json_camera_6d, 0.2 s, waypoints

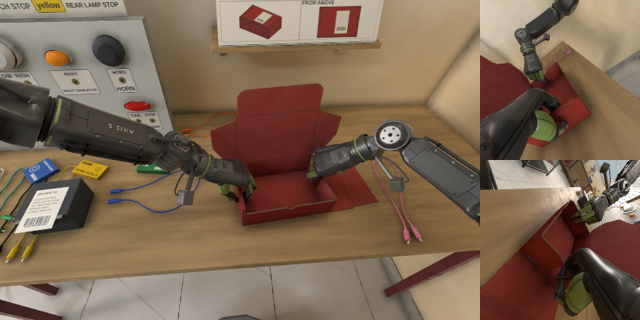R 226 49 653, -5 39 92, -99 12 -11, 0, tips 16 38 104, 19 52 106, 6 46 61, -10 43 56, -22 42 51. L -1 99 586, 16 66 74, -98 21 2, 5, tips 17 -39 124, 23 -59 125, 6 -59 124, -11 -43 55, -22 -41 51. Base. Camera 546, 0 -68 -74
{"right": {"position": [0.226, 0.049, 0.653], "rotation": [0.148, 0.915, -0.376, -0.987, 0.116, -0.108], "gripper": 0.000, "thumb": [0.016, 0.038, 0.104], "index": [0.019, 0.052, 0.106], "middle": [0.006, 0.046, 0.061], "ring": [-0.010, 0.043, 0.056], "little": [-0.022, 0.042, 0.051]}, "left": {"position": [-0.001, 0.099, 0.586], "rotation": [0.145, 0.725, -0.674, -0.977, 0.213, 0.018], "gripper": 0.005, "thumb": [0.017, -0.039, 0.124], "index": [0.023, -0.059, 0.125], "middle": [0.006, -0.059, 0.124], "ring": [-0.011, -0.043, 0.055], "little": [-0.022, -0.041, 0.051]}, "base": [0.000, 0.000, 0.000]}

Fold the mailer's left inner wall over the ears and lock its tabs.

{"right": {"position": [0.227, 0.052, 0.656], "rotation": [0.143, 0.901, -0.411, -0.989, 0.111, -0.100], "gripper": 0.001, "thumb": [0.019, 0.046, 0.102], "index": [0.021, 0.045, 0.102], "middle": [0.006, 0.044, 0.063], "ring": [-0.010, 0.043, 0.056], "little": [-0.021, 0.041, 0.052]}, "left": {"position": [-0.001, 0.100, 0.587], "rotation": [0.145, 0.721, -0.678, -0.977, 0.214, 0.018], "gripper": 0.000, "thumb": [0.017, -0.050, 0.120], "index": [0.023, -0.055, 0.123], "middle": [0.006, -0.056, 0.122], "ring": [-0.010, -0.043, 0.056], "little": [-0.021, -0.041, 0.051]}, "base": [0.000, 0.000, 0.000]}
